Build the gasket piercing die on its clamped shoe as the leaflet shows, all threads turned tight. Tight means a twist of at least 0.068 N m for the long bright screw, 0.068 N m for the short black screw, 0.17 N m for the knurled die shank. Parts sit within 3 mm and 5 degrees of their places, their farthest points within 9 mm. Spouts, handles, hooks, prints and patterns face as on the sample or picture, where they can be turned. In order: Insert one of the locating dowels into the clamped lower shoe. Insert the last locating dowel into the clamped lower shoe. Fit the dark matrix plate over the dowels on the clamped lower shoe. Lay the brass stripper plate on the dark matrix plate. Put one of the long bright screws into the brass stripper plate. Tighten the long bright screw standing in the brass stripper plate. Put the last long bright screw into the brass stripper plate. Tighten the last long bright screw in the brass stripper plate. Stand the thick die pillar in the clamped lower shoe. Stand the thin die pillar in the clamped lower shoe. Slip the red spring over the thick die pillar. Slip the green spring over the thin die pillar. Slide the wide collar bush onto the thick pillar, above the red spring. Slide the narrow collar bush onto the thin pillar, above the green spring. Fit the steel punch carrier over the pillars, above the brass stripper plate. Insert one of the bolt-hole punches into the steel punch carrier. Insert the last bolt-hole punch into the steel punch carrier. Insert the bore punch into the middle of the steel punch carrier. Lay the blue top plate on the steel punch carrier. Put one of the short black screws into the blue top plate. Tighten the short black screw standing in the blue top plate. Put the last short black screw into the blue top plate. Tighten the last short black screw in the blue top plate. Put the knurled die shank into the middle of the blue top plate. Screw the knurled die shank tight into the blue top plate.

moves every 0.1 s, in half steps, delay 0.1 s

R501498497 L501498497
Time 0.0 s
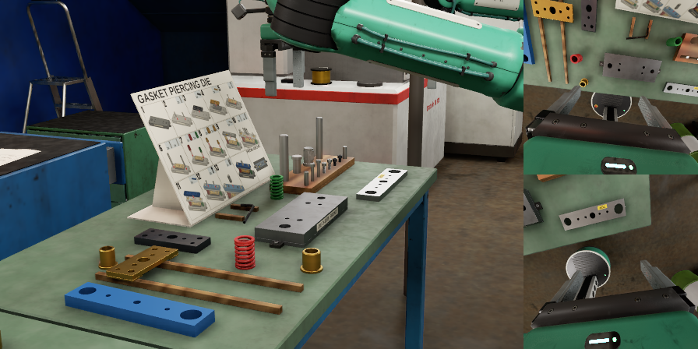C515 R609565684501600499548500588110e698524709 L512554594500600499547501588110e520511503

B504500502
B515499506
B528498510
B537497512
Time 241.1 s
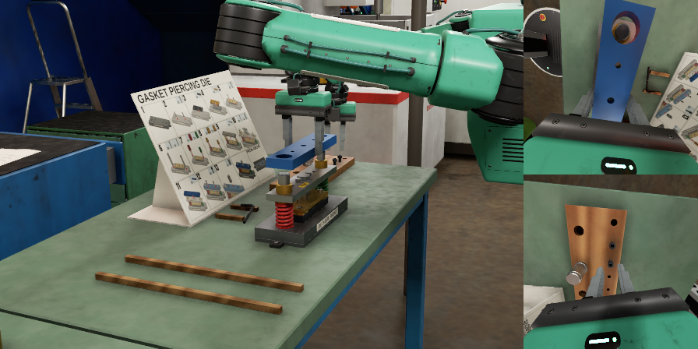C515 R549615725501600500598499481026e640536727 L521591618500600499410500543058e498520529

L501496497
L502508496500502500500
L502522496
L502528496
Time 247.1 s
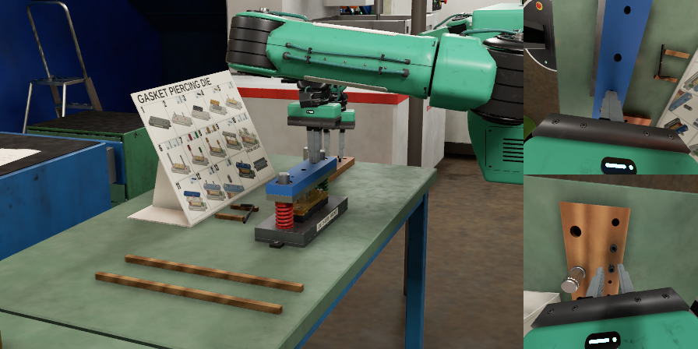C515 R549621726501600500598499481026e638538727 L528599633500600499410501543000e501525546

R501502494 L422466442
R501500497500500500500 L414486440
L408498442
L409504441
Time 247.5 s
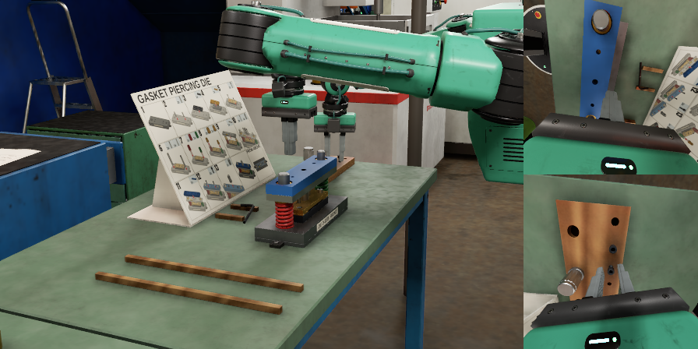C515 R549623725500600500598500481026e638538727 L514593623500600499410501543000e498523531

L411506439e494504441
R502496496 L411506439
L409508441
L411512439
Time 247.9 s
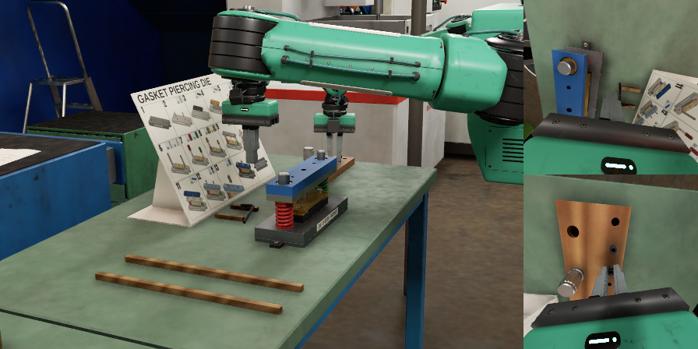C515 R549623725500600500598500481011e638538727 L491594609501600499410501543000e496524517

L412516441
L412516441
L412518441
L415520442
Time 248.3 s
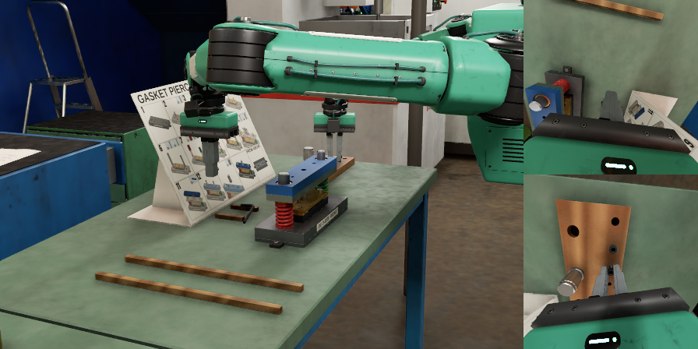C515 R549623725500600500598500481011e638538727 L471597596501600499410501543000e496528508

L421520447
L430518453
L453516466e500506500
L475510481e501502502
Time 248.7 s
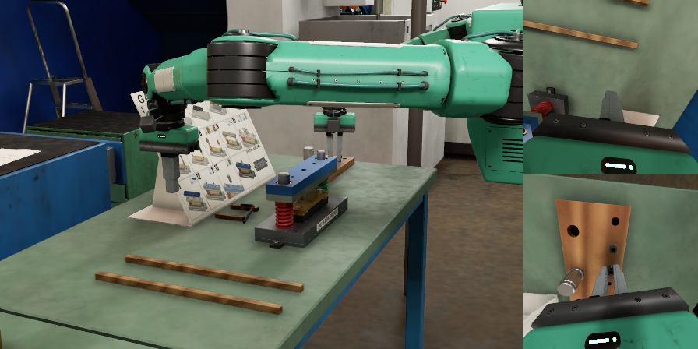C515 R549623725500600500598500481011e638538727 L453602585501600499410501544000e496532503

Re489496498 L489502491499500503500
hold
hold
hold
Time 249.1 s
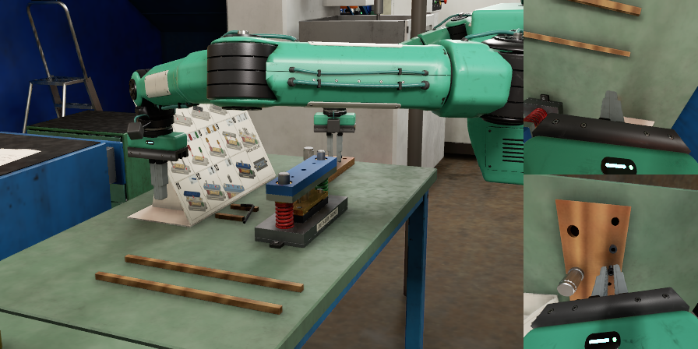C515 R549623725500600500598500481011e638538726 L449604582500600499410501544000e496532503

hold
hold
R499498496 L503498501
hold
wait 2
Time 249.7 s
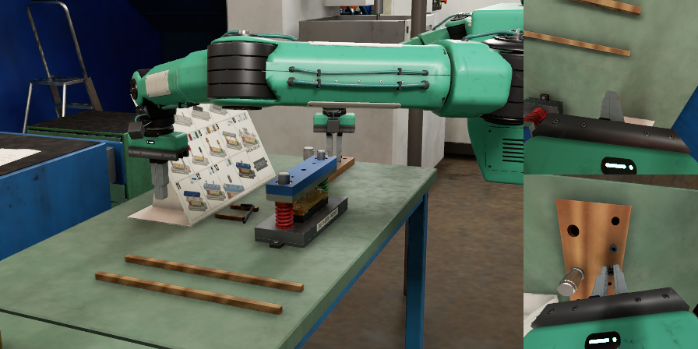C515 R549623725501600500598500481011e638538726 L449604582500600499410501544000e496532503

R502478496
R501456490500496500500
R494436466500482500500
R485426438500466500500
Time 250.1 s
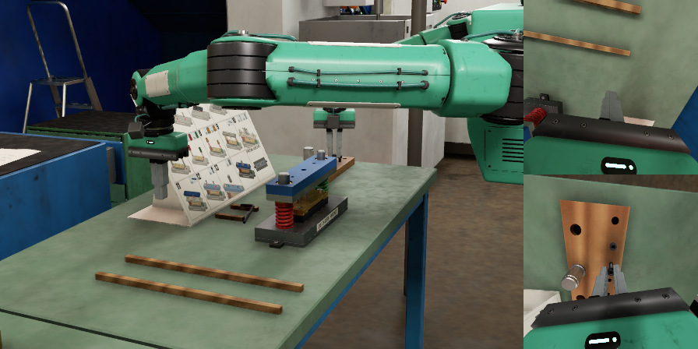C515 R549618724500600500598500482011e639536727 L449604583500600499410501544000e496532503

R477430412500452500500
R474440397499444498500e456470491
R474448390499440498500
R472452386500438500500
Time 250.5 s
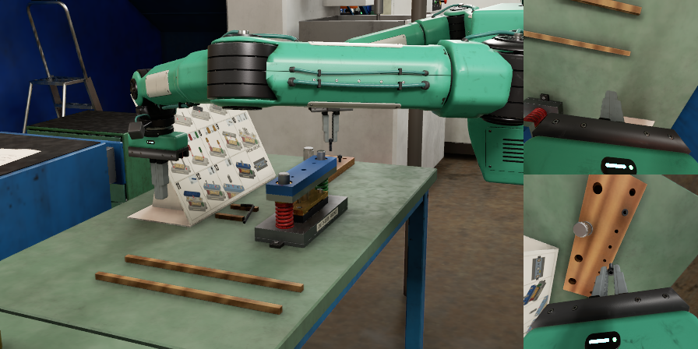C515 R544604707500600500599500517011e634531726 L449604582500600499410501543000e496532503

R472460386500438500500
R471464385500438500500
R471468385500436500500e422478473
R471472385500436500500e417476467
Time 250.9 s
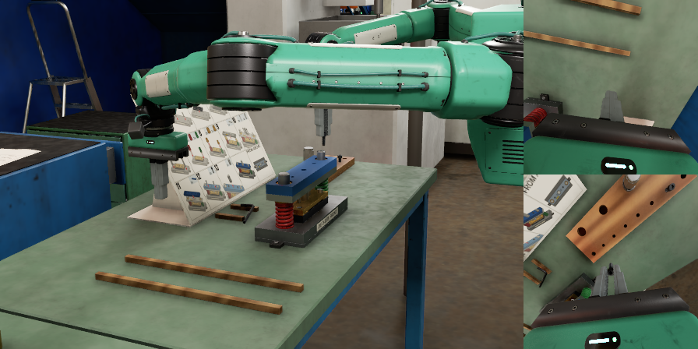C515 R537595682500600500579500561011e620527722 L449603582500600499410501543000e496532503

R471476385500438500500
R471480385499436498500
R471484385497436499500
R472488386498438501500
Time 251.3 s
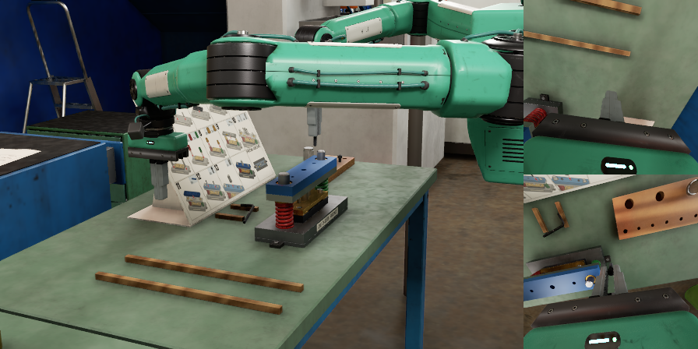C515 R530590659501600501546499589011e602522714 L449604582500600499410501543000e496532503

R470490388500436500500e414494437
R469494386500436500500e414498430
R471500385498438501500e420506428
R472506391498438501500e425512425
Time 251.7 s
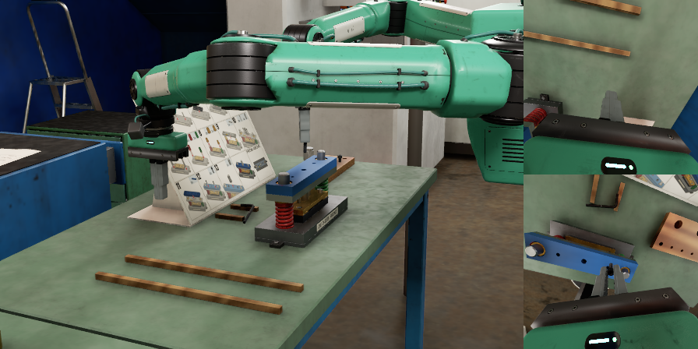C515 R522588630501600500492500600011e583521700 L449604582500600499410501543000e496532503

R476510403498444501500e436514430
R480510420499456503500e450514440
R486508444499468503500e465514456
R494506466500480500500e479512473
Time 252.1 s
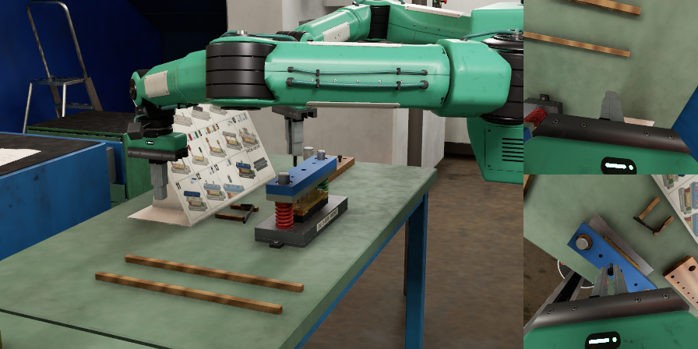C515 R516590608501600500452500588011e568523685 L449604582500600499410501544000e496532503

R500502486500490500500e490506485
R502500496e498502497
R503498501
hold
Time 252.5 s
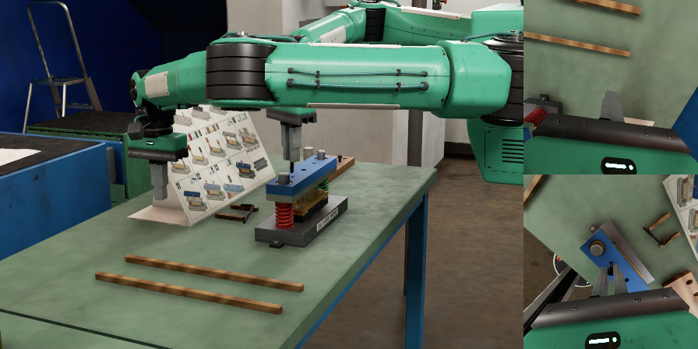C515 R515591603500600500443500582011e566524681 L449604582500600499410501544000e496532503

hold
hold
R504498502
R503498505
hold
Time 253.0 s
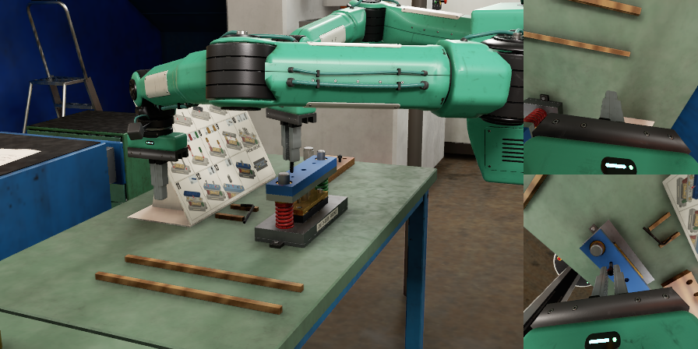C515 R515591603500600500443500582011e566524681 L449604582500600499410501543000e496532503

hold
hold
R506506501498500501500
R506514501
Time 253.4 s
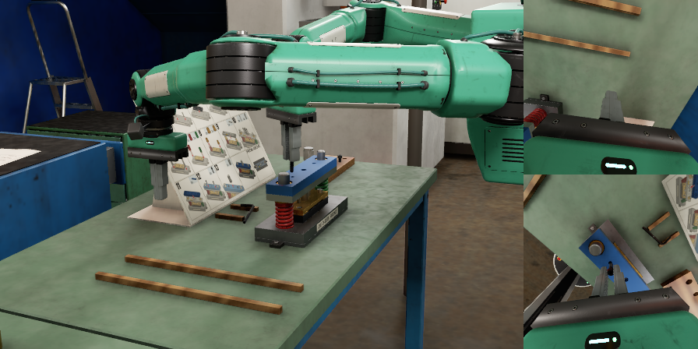C515 R515591604500600500443500582011e566524681 L449604582500600499410501543000e496532503

R506514501
R504510502
R503506501
hold
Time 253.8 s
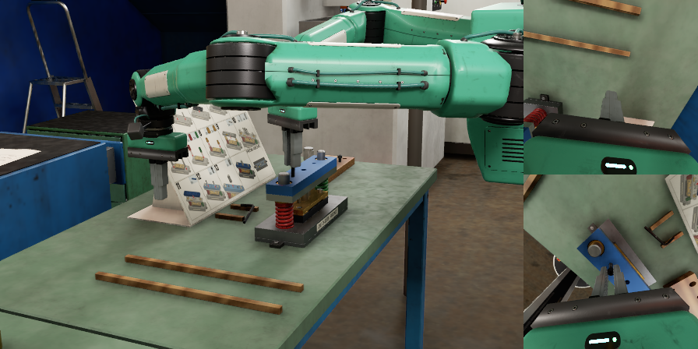C515 R515594604500600499443501582011e566526682 L449604582500600499410501543000e496532503

hold
hold
R503508501
R503518501
R503518501
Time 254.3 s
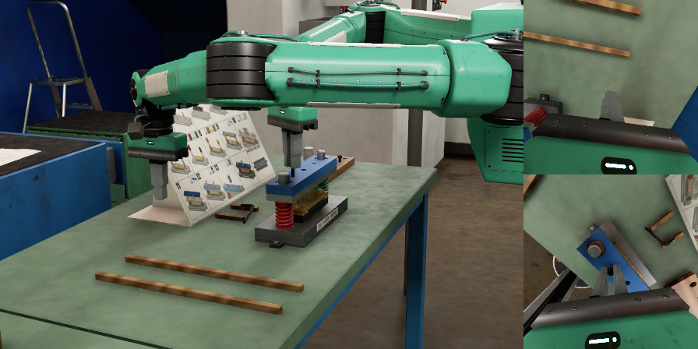C515 R515595604500600499443501582011e566527682 L449604582500600499410501543000e496532503

R503512501
R503508501
R503506501500508500500
R501504502500550500500
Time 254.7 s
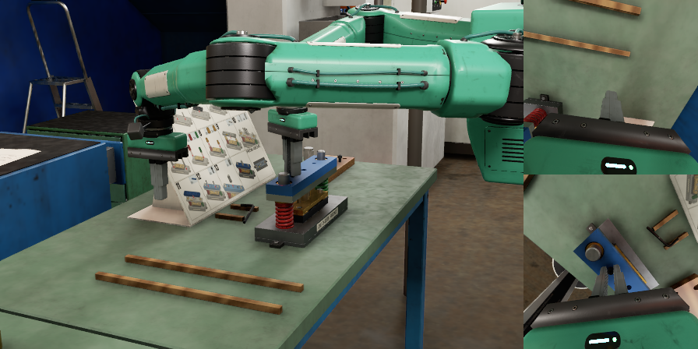C515 R515598604500600499444501583012e565529682 L449604582500600499410501543000e496532503

R501504502500594500500
R502504503500612500500e501490497
R502504503500616500500
R502504503500616500500
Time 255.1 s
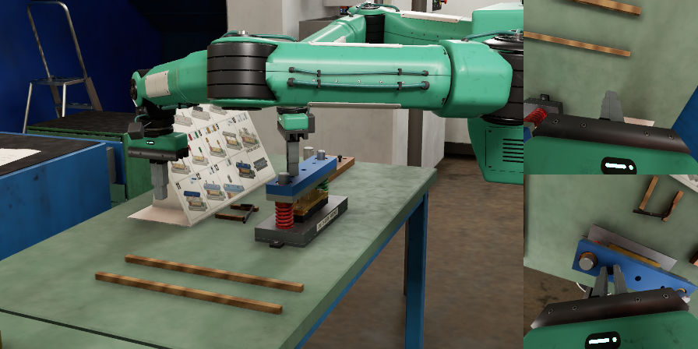C515 R515599604500600499499501600011e565527681 L449604582500600499410501544000e496532503

R502504503500618500500
R502504503500618500500
R502504503500618500500
R502504503500618500500e499492498
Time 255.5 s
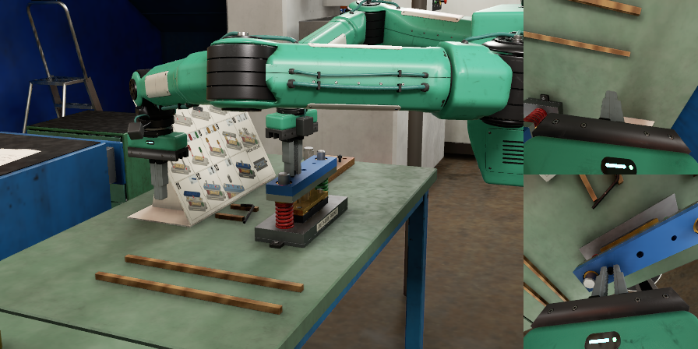C515 R515599604500600500577500563011e565525681 L449604582500600499410501543000e496532503

R502506503500618500500
R504506502500616500500e499488496
R504506502500616500500
R505506504500618500500
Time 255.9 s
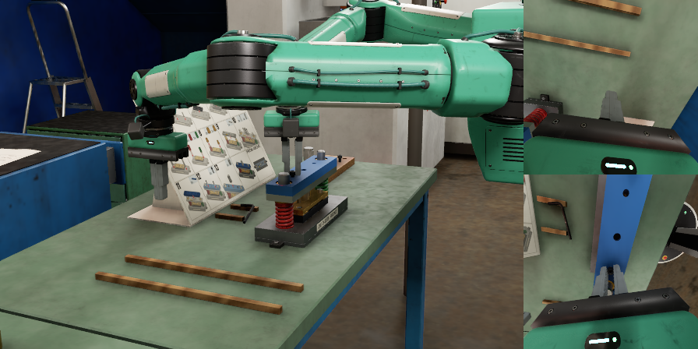C515 R515599604500600500598500480011e565522680 L449604582500600499410501543000e496532504

R505504504500618500500
R505506504500616500500e498490494
R504506502500616500500
R504506502500618500500
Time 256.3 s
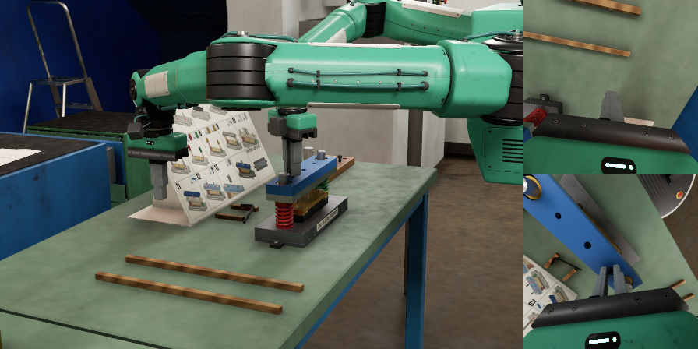C515 R515599604500600499546499411011e565519679 L449604582500600499410501543000e496532503

R504506502500618500500e499484491
R504506502499616498500
R506506501499618498500
R506506501500618500500
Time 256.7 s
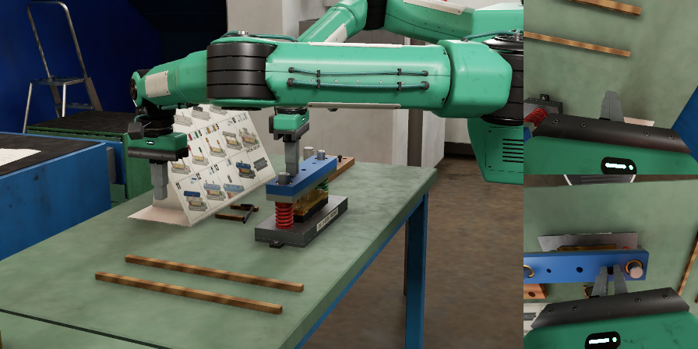C515 R515599604500600499470499405011e566515678 L449604582500600499410501544000e496532503

R506506501500618500500e498480487
R506506501499618498500
R506506501499610498500
R504506502500580500500
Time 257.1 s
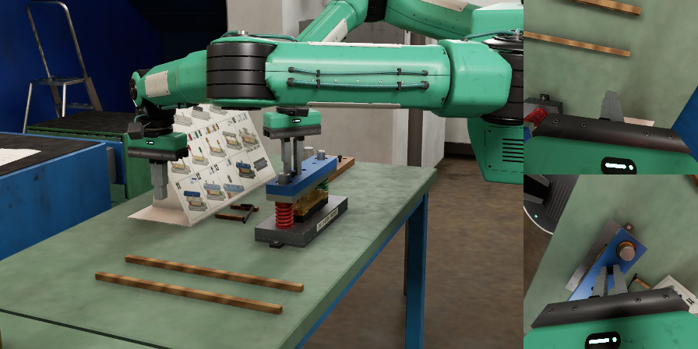C515 R515599604500600499406500465011e566510676 L449604582500600499410501544000e496532503

R504506502500544500500
R504506502499520498500
hold
hold
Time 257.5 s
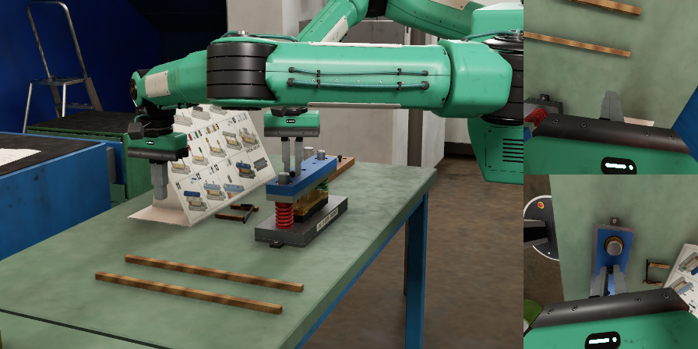C515 R515599604500600499401500516011e566507674 L449604582500600499410501543000e496532503

R503498501500500500500
hold
hold
hold
R503498501500500500510
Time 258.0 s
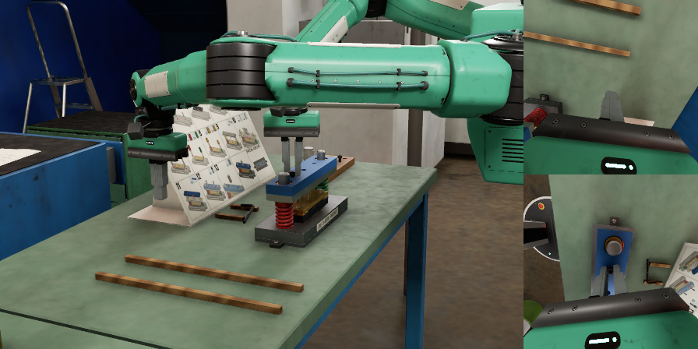C515 R515599604500600499401500516011e566507674 L449604582500600499410501544000e496532503

hold
hold
hold
R504500502500482500500
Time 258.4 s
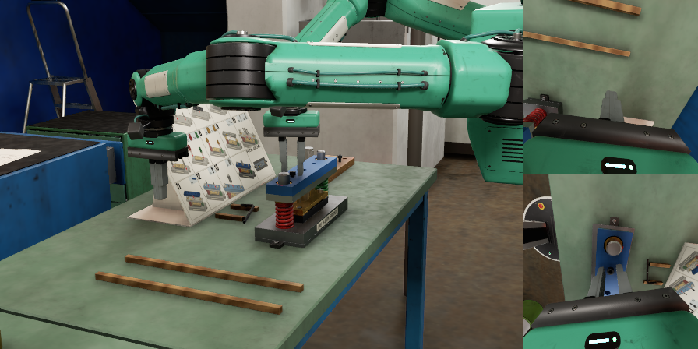C515 R515599604500600499401500516021e566507674 L449604582500600499410501543000e496532503

R504502502500436500500
R504504502500400500500
R503502501500386500500
R503500501500384500500
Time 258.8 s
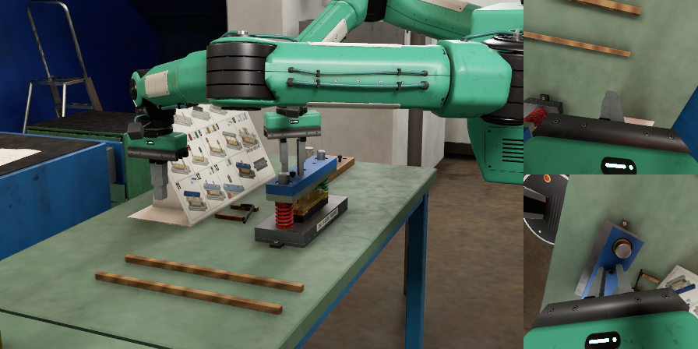C515 R515599604501600499404500473021e566511676 L449604582500600499410501543000e496532503

R503498501500384500500
R503498501501384502500e498516504
R503498501501384502500
R503498501500384500500
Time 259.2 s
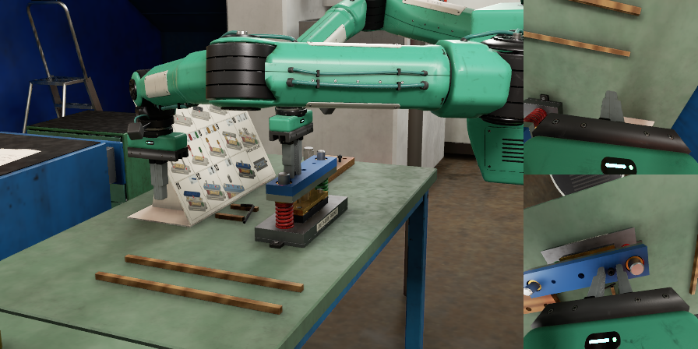C515 R515599604501600500461500408021e565516678 L449604582500600499410501543000e496532503

R504498502500384500500
R504498502500384500500
R503498501500384500500
R501496502500384500500e499512503
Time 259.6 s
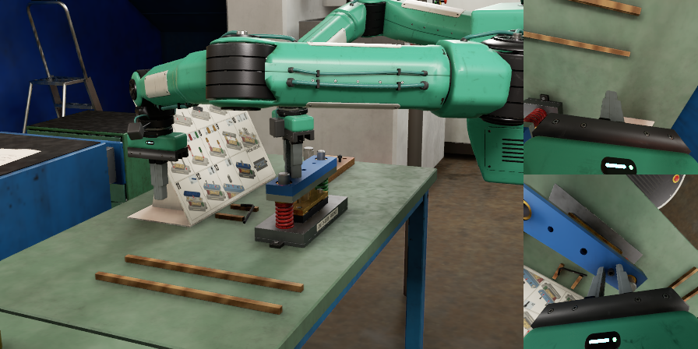C515 R515599604501600500547500412021e565520679 L449604582500600499410501543000e496532503

R503498501500384500500
R503498501500384500500
R503498501500384500500
R501498502500386500500
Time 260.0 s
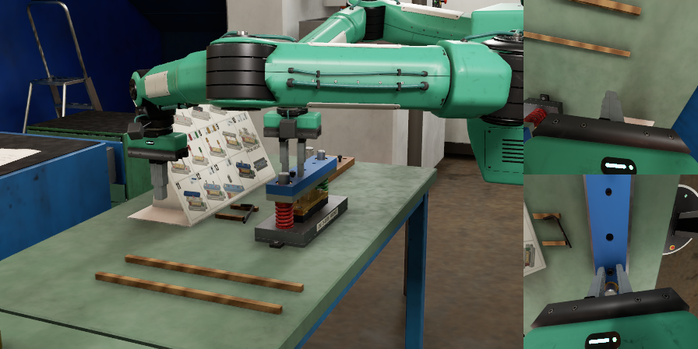C515 R515599604500600500598500482021e565523680 L449604582500600499410501543000e496532503

R503498501500384500500
R503498501500384500500e498512501
R503498501500384500500
R503498501500384500500
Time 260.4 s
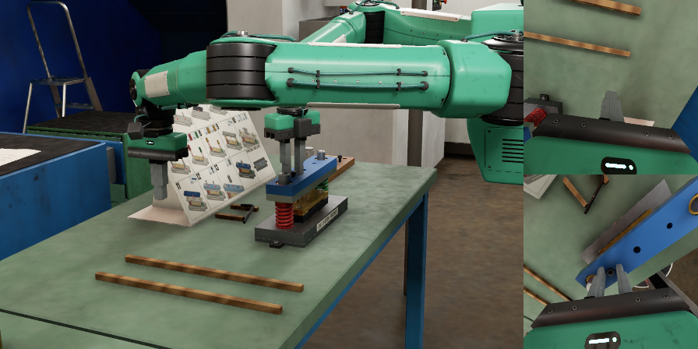C515 R515599604500600500576500565021e565526681 L449604582500600499410501543000e496532503

R503498501502386499500
R503498501500386500500e498506497
R503498501500388500500
R503498501500408500500
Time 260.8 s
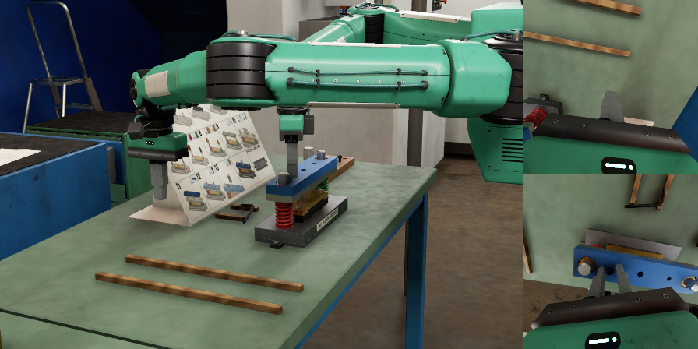C515 R515599604500600499498501600021e565528682 L449604582500600499410501543000e496532503

R503498501500454500500
hold
hold
R503498501501500502479
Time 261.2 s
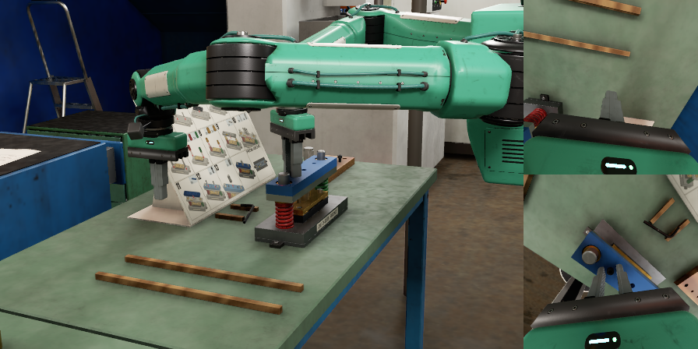C515 R515599604500600499457501590021e565529682 L449604582500600499410501543000e496532503

hold
R503498501500500500500
hold
R504498502500504500500
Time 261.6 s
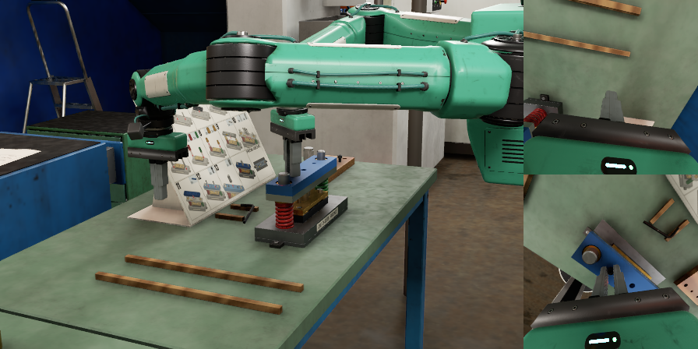C515 R515599604500600499457500590011e565528682 L449604582500600499410501543000e496532503

R504498502500540500500
R504498502500586500500
R504498502500610500500
R504498502500616500500e498492497
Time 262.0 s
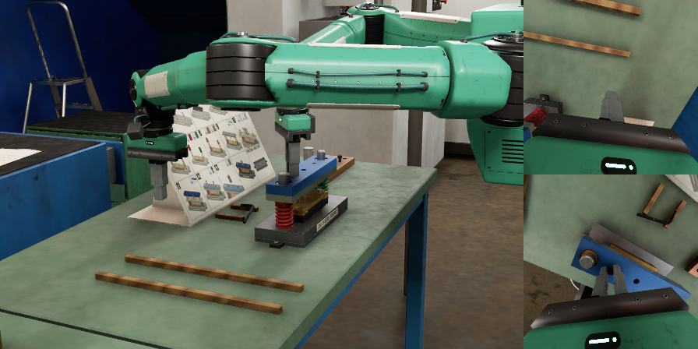C515 R515599604500600500478500598011e565528682 L449604582500600499410501543000e496532503

R504498502500616500500
R504498502500618500500
R504498502498616501500e501490497
R504498502498616501500
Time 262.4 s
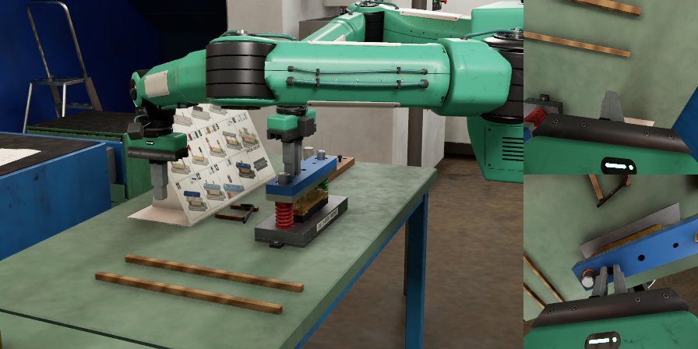C515 R515599604500600500570500571011e565526681 L449604582500600499410501543000e496531503

R504498502500614500500
R504498502500616500500
R504498502500616500500e499488496
R504498502500616500500
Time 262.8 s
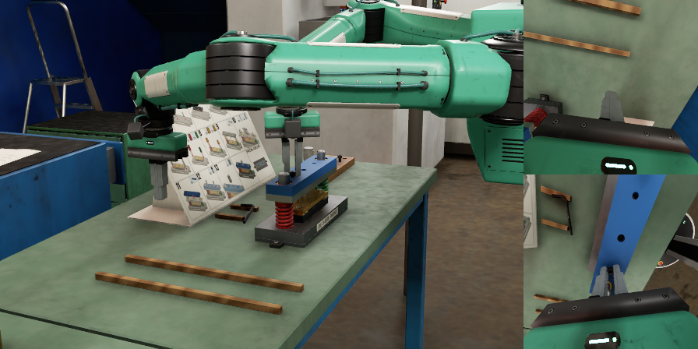C515 R515599604500600500599500490011e565524680 L449604582500600499410501543000e496532503

R504498502500616500500
R504498502500616500500e501488497
R504498502500616500500
R504498502500616500500e500482493
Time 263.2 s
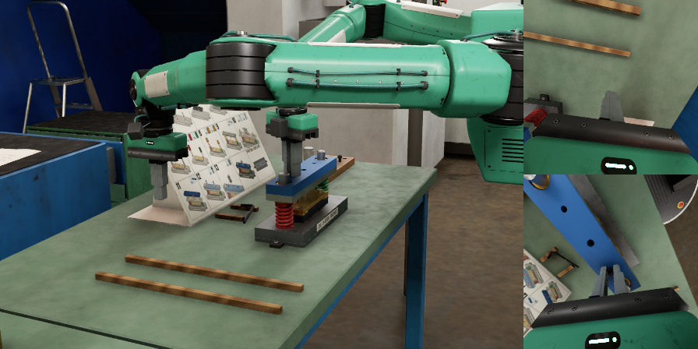C515 R515599604501600500555499417011e565520679 L449604582500600499410501543000e496532503

R504498502500616500500
R506498501500616500500
R506500501500616500500
R506500501500618500500e499478488
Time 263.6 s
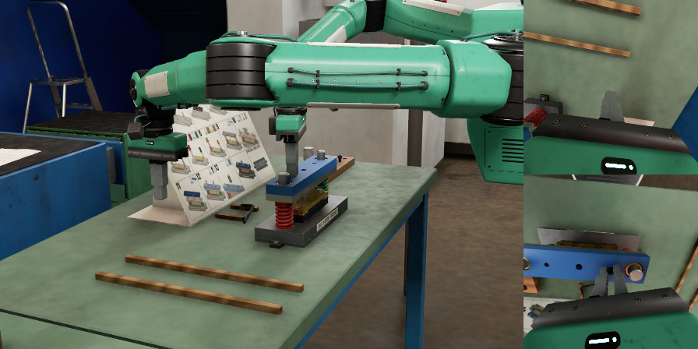C515 R515599604501600499470500405011e566516678 L449604582500600499410501543000e496532503

R506500501500616500500
R506500501500614500500
R506500501500616500500
R506500501500612500500
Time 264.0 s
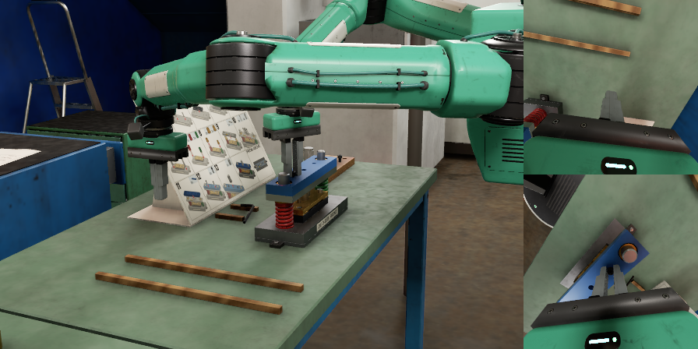C515 R515599604500600499407500464011e566511676 L449604582500600499410501544000e496532503

R504500502500578500500
R504500502500530500500
hold
hold
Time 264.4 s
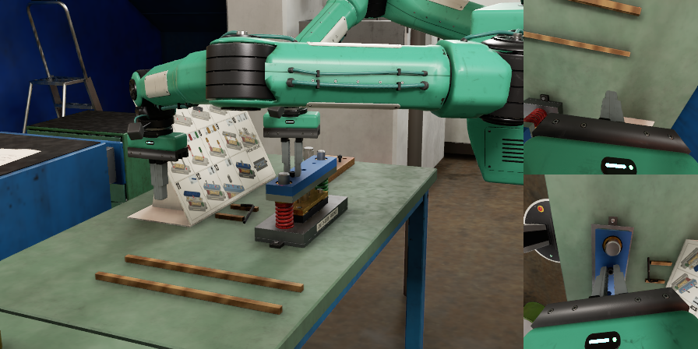C515 R515599604500600499402500520011e566508674 L449604582500600499410501543000e496532503

R504500502500498500510
hold
hold
hold
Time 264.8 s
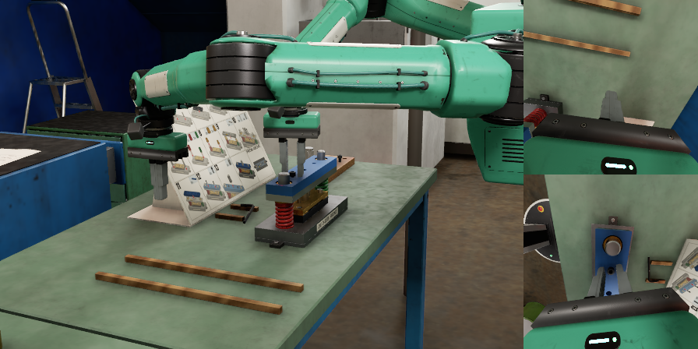C515 R515599604500600499402501520021e566508674 L449604582500600499410501543000e496532503

R503496501498482501500
R504496499498436501500
R503498501500398500500
R503500501500386500500e496526508
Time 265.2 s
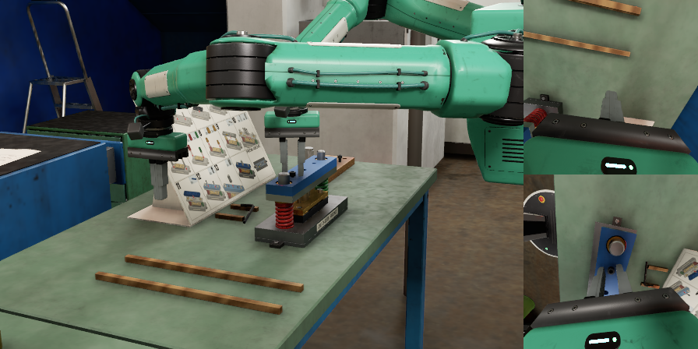C515 R515599604500600499400500498021e566509676 L449604582500600499410501544000e496532503

R503500501500386500500
R503498501500384500500
R503498501500384500500
R503498501501384502500
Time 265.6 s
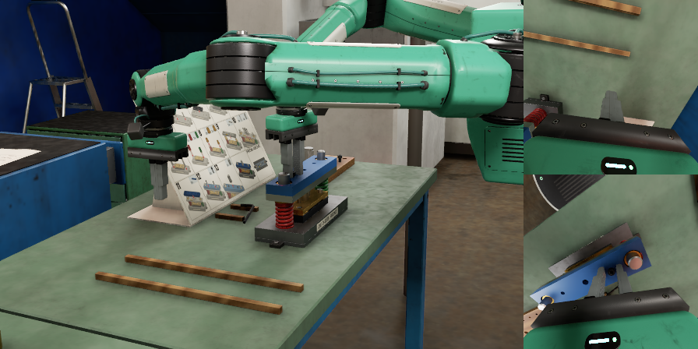C515 R515599604501600499438500421021e566515678 L449604582500600499410501544000e496532503

R503498501500384500500e498518504
R503498501500384500500
R503498501500384500500
R504500502500384500500
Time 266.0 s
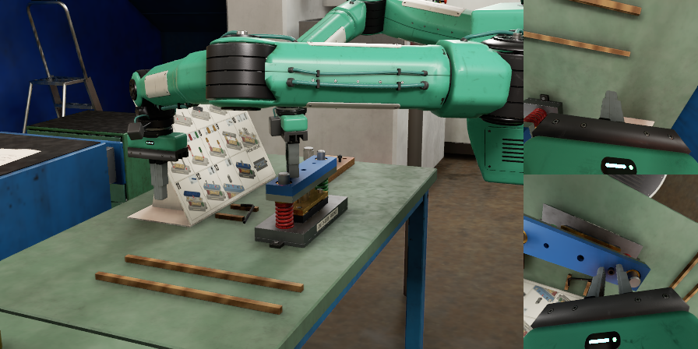C515 R515599604501600500523500403021e565518679 L449604582500600499410501544000e496532503

R502498503500384500500
R503498501500384500500e498512501
R503498501500384500500
R503498501500384500500
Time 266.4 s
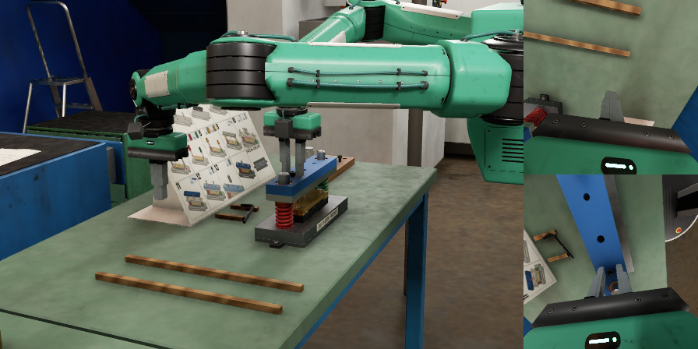C515 R515599604501600501590500457021e565522680 L449604582500600499410501543000e496532503

R501498502500384500500
R501498502500386500500
R503500501500384500500e499512503
R503498501500384500500
